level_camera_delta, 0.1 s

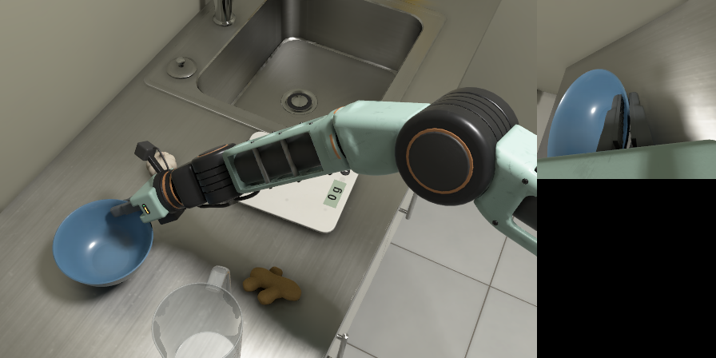R -262 827 565, -84 53 7, 30 37 88, 8. Camera 875, 0 79 61, 100 0 0

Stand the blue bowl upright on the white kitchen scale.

R520464510500502500492
